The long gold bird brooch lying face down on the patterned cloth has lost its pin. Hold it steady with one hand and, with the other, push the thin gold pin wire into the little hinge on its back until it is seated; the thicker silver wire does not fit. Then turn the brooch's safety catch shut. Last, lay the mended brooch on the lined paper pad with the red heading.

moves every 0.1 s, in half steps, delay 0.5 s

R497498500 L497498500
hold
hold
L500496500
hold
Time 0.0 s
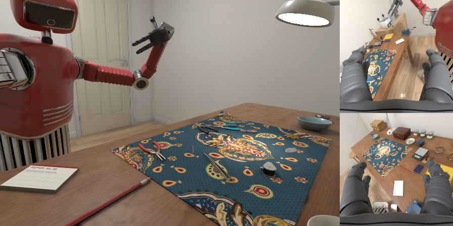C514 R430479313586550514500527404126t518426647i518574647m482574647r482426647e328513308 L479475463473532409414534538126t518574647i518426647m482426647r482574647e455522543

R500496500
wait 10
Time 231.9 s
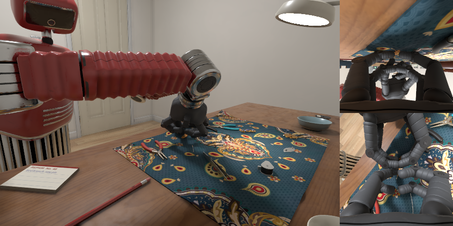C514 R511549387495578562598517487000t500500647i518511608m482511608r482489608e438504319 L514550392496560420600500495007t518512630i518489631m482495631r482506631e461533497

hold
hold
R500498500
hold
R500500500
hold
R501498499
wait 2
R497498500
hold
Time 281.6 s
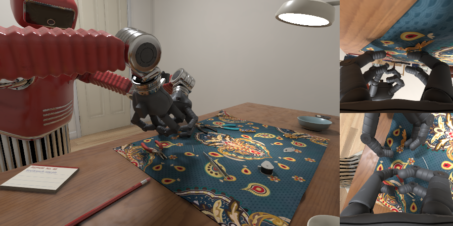C514 R495543373519586548591504458000t500500647i518511608m482511608r482489608e414499302 L503549384484560422599511487040t519528631i518472631m482472631r482528631e460532490

L497490500500488500500
L497492500499486499500
L496496501500488500500
L494498503500490500500
hold
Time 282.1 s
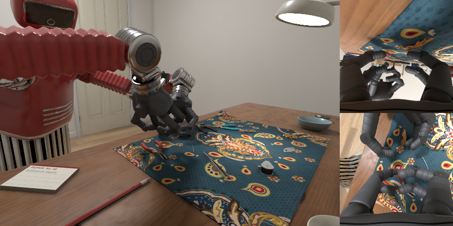C514 R495543372519586548591504458000t500500647i518511608m482511608r482489608e414499302 L503548384485560421599511489040t519528631i518472631m482472631r482528631e461532491

L499500501
L500500500
hold
hold
hold
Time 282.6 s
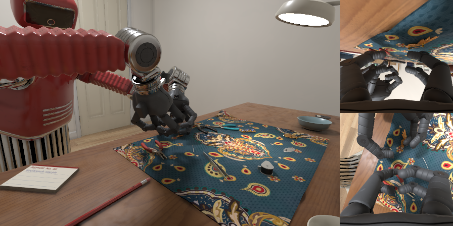C514 R495543372518586548591504458000t500500647i518511608m482511608r482489608e414499302 L503547384493560420599511500040t519528631i518472631m482472631r482528631e460534495

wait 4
L499500501
hold
L500502500
L499500499
hold
L497498500
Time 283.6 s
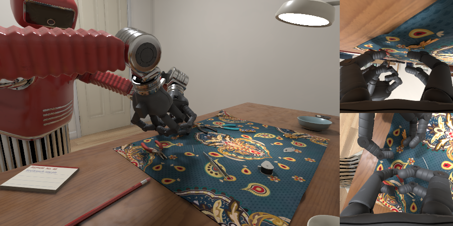C514 R495543373519586548591504458000t500500647i518511608m482511608r482489608e414499302 L503548384493560420599511500040t519528631i518472631m482472631r482528631e460534495

L500500500
hold
hold
L497496500
hold
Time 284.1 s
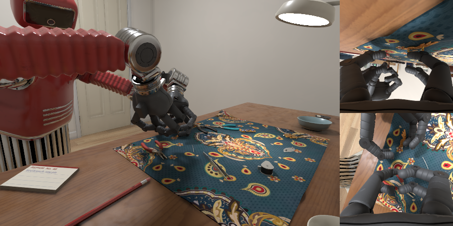C514 R495543373519586548591504458000t500500647i518511608m482511608r482489608e414499302 L503549384493560420599510500040t519528631i518472631m482472631r482528631e460535495

hold
hold
hold
L501488501
L503482503
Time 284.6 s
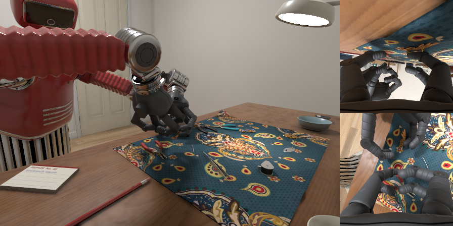C514 R495543373519586548591504458000t500500647i518511608m482511608r482489608e414499302 L503549383493560420599510500040t519528631i518472631m482472631r482528631e460535494

L504484507500506500500
L504492513500512500500
L506496520500518500500
L504496521500520500500
L504496521500520500500
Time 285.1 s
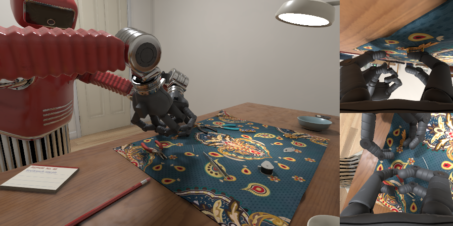C514 R495543373518586548591504458000t500500647i518511608m482511608r482489608e414499302 L503548384493560420599510500040t519528631i518472631m482472631r482528631e460534494

L504496521500518500500
L506500523500514500500
L506502523500510500500
L506504520500506500500
L504504516500504500500
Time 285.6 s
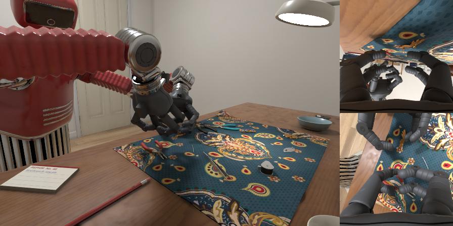C514 R495543373519586548591504458000t500500647i518511608m482511608r482489608e414499302 L505547388483560422599511487040t519528631i518472631m482472631r482528631e461531493

L501502510
hold
hold
hold
hold
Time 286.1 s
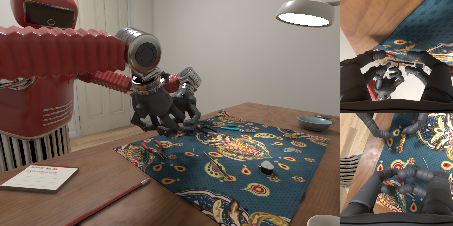C514 R495543373519586548591504458000t500500647i518511608m482511608r482489608e414499302 L506548393475560424597511477040t519528631i518472631m482472631r482528631e462530493

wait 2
R500498506501502501500 L499498501
R504500513503504506500 L499500501
R511502523507508513500 L500502500
R516502533510510516500 L499502499
R517504537511512517500 L499502499
R517504537511512517500e534496520 L497502500
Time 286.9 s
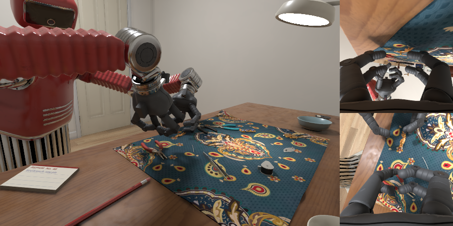C514 R495543373518586548590504457000t500500647i518511608m482511608r482489608e414499302 L506548394475560424597511476040t519528631i518472631m482472631r482528631e462530493

R518504533511512517500 L497502500
R518504530510510516500 L499504501
R516504521510506513500
R514502517510502510500
R514504514510500510500
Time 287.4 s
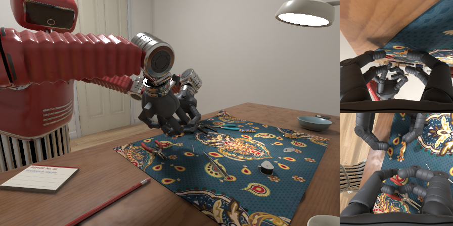C514 R498545380512584553586518451000t500500647i518511608m482511608r482489608e420499305 L506549394475560424597511476040t519528630i518472631m482472631r482528631e461530493

R514504514508498511500 Lt499501502
R514504514508498511500
R516504516510498510500
R513504513508500508500
R510502507507500507500
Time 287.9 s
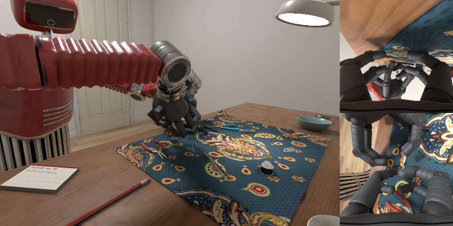C514 R503546387504580560579534449000t500500647i518511608m482511608r482489608e429500311 L506549394475560424597510476039t519528630i518472631m482472631r482528631e462531493

R504500504
Lt500502502
hold
hold
hold
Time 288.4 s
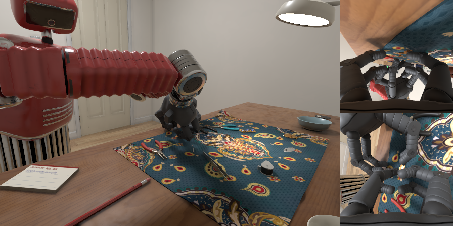C514 R506548390496575566576545453000t500500647i518511608m482511608r482489608e435503315 L506549394475560424597510477039t518527630i518472631m482472631r482528631e462531493

Lt501503502
hold
hold
hold
R501500499
R503502497
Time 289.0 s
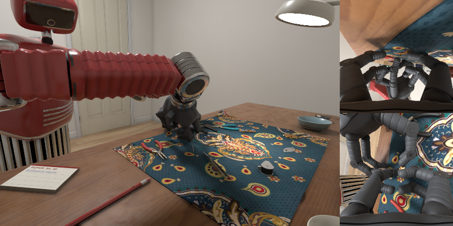C514 R507548390496575566576546453000t500500647i518511608m482511608r482489608e435503316 L506549394475560424597510477039t518527631i518472631m482472631r482528631e462531493

R503504497
R503502497 Lt500503501
R501502499
R501502499
hold
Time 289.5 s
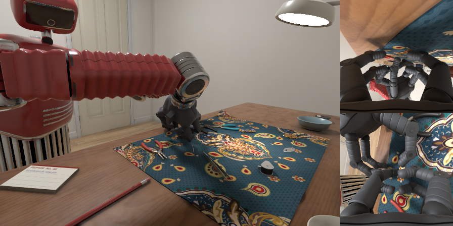C514 R507548390496575566576545453000t500500647i518511608m482511608r482489608e435503316 L506549394475560424597510476039t519528631i518472631m482472631r482528631e462531493

R501500496
hold
Rt500501499
R501500499t500502499
hold
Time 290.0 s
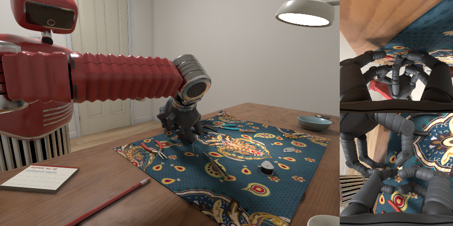C514 R508549390496575566576545453000t500499647i518511608m482511608r482489608e435504316 L506549394475560424597510476040t518528630i518472631m482472631r482528631e462531493

Lt500502502
hold
hold
hold
hold
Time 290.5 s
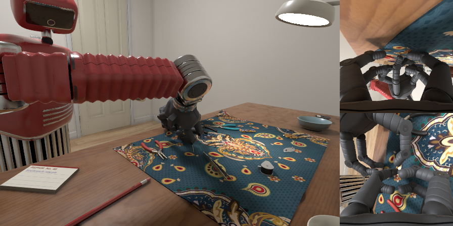C514 R508550389496575566576545453000t500499647i518511608m482511608r482489608e435504316 L506549394475560424597510476040t518528630i518472631m482472631r482528631e462531493

R500498500
hold
R501496499
hold
R500496497t500502500
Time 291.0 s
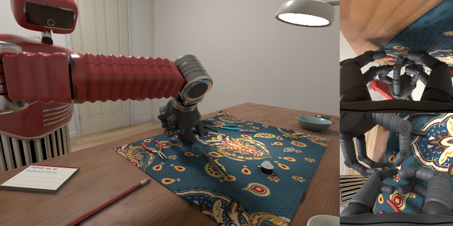C514 R508549389496575567576545454000t500500647i518511608m482511608r482489608e435504316 L506549394475560424597510476040t518528631i518472631m482472631r482528631e462531493

hold
R501496499
R501498499
R501500499
hold
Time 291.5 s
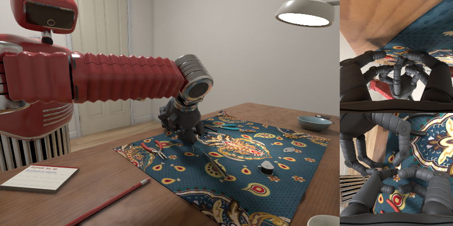C514 R508549389496575566576546453000t500500647i518511608m482511608r482489608e436504316 L506549394475560424597510476040t518528631i518472631m482472631r482528631e462531493

Lt501502502
R501502499
Rt501502499
Rt501502498 Lt500502501
hold
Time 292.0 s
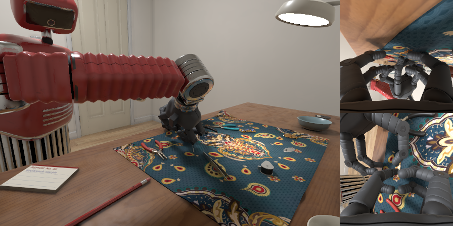C514 R509549388496575567576546453000t500500647i518511608m482511608r482489608e436504316 L506549394475560424597510476040t518528631i518472631m482472631r482528631e462531493

Rt500504498
hold
hold
hold
R499498499t500504498 Lt500501501
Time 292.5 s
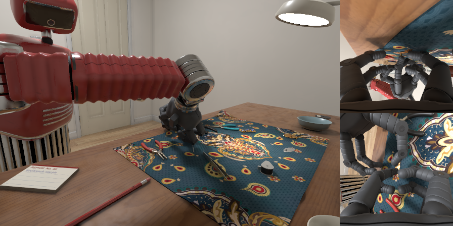C514 R509549388496575567576546453000t501498647i518511608m482511608r482489608e436504316 L506549394475560424597510476040t519528631i518472631m482472631r482528631e462531493

Rt500505498
hold
R500496500
hold
hold
hold
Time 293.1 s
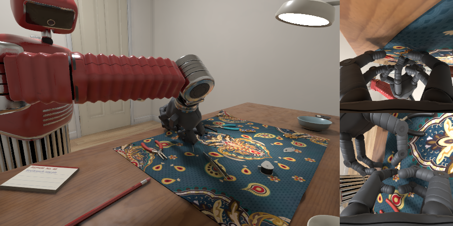C514 R509549388496575567576546453000t500499647i518511608m482511608r482489608e436504316 L506549394475560424597510476040t519528631i518472631m482472631r482528631e462531493

hold
hold
Rt500502499 Lt499500501
hold
hold
hold
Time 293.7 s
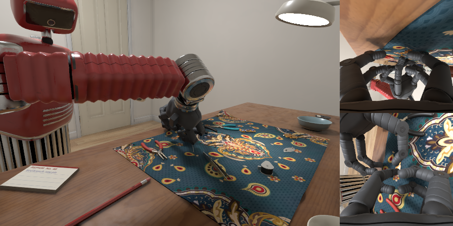C514 R509549388496575566576546453000t500501646i518511608m482511608r482489608e436504316 L506549394475560424597510476040t519528631i518472631m482472631r482528631e462531493

Rt500501500
R500500500
R501502499
Rt500501499
R500502497 Lt501501501
hold
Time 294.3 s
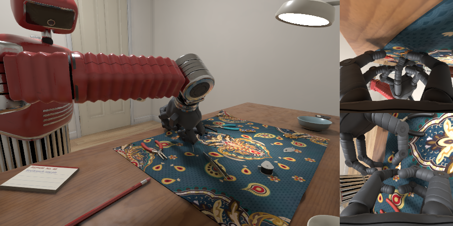C514 R509549388496575566576546453000t500501646i518511608m482511608r482489608e436504316 L506549394475560424597510477040t518528631i518472631m482472631r482528631e462531493

Rt501500500
R501502499
Lt500502501
hold
Rt500501500
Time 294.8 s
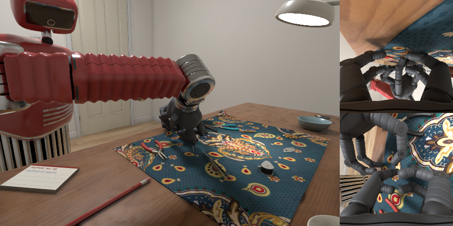C514 R509549388496575567576546453000t500501646i518511608m482511608r482489608e436504316 L506549394475560424597510477039t518527631i518472631m482472631r482528631e462531493

hold
hold
hold
hold
hold
Rt500502500
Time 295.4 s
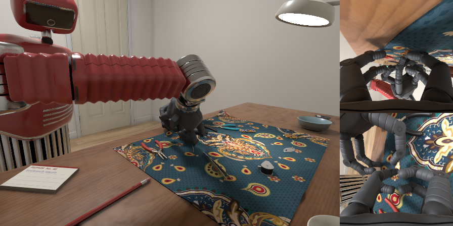C514 R509549387496575567576546453000t500500647i518511608m482511608r482489608e436504317 L506549394475560424597510476039t518528631i518472631m482472631r482528631e462531493

Lt501502501
hold
hold
Lt500502501
hold
hold
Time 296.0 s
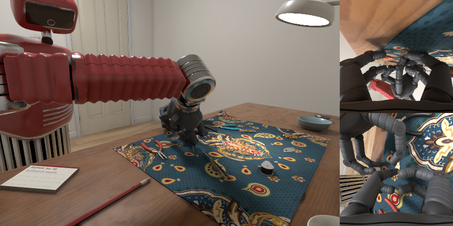C514 R509549387496575567576545453000t500500647i518511608m482511608r482489608e436504317 L506549394475560424597510476039t518528630i518472631m482472631r482528631e462531493

Rt500501499
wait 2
R500500500
R500498500t499501500
R500496500
R499494499 Lt499502502
R499492499
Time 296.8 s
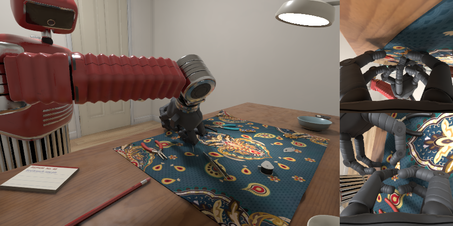C514 R509549388496575567576546453000t500500647i518511608m482511608r482489608e436504317 L506549394475560424597510476040t519528630i518472631m482472631r482528631e462531493

R499492499
R500492500t500499500
Rt501499500
hold
L497502497500500500500
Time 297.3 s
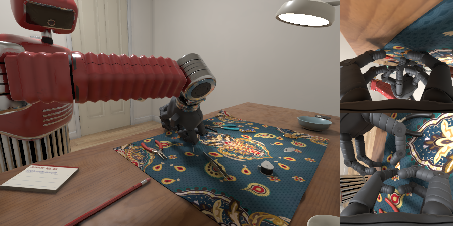C514 R509549387496575566576546453000t500501647i518511608m482511608r482489608e436504317 L506549394475560424597510477040t518528630i518472631m482472631r482528631e462531493

hold
Lt501502502
L497502500
Lt501502501
hold
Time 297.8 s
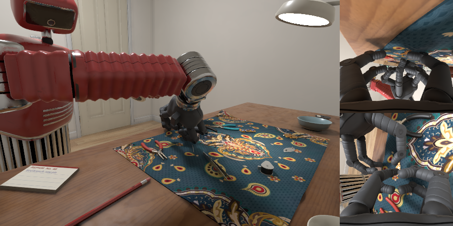C514 R510548387496575566576545453000t500500647i518511608m482511608r482489608e436504317 L506549394475560424597510477040t518528631i518472631m482472631r482528631e462531493

Lt500501501
hold
hold
Lt500500501
hold
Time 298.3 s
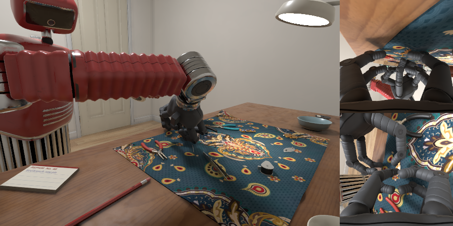C514 R510548387496575566576545453000t500500647i518511608m482511608r482489608e436504317 L506549394476560424597510477041t519529631i518472631m482472631r482528631e462531493

hold
R497496503497492506500
R496496507496484510500
R494498508497482506500
R494500506503486500500
R496500501503492497500
R500502500 Lt500499500
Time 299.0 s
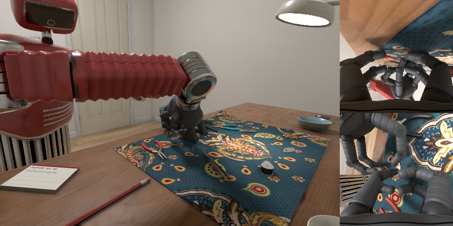C514 R509548387495575566576546454000t500500647i518511608m482511608r482489608e437504318 L506549394476560424597510477040t518529631i518472631m482472631r482528631e462531493

R501502499
R501502499
R500502497
R500502497
hold
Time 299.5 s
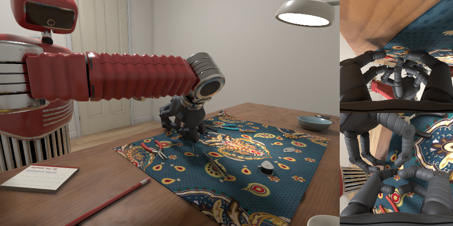C514 R508548389486575565580548463000t500500647i518511608m482511608r482489608e440504321 L506549394476560424597510477040t518528631i518472631m482472631r482528631e462531493

R501500499
R501500499t499501500
Lt500500501
R500500497
Rt499501499
